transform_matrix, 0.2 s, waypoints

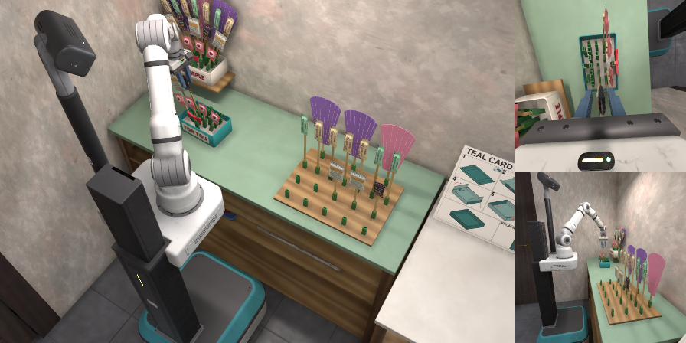R 507 310 245, -1 -20 -98, -100 7 -1, 29. Base. Camera -595 -819 1566, 50 37 -78, 54 -84 -5
matrix: -0.074 -0.997 -0.010 0.507 -0.977 0.075 -0.198 0.310 0.198 -0.005 -0.980 0.245; gripper: 0.029
base: 0.000 0.000 0.000

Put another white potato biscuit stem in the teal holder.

matrix: -0.074 -0.997 -0.010 0.507 -0.977 0.075 -0.198 0.312 0.199 -0.005 -0.980 0.252
base: 0.000 0.000 0.001
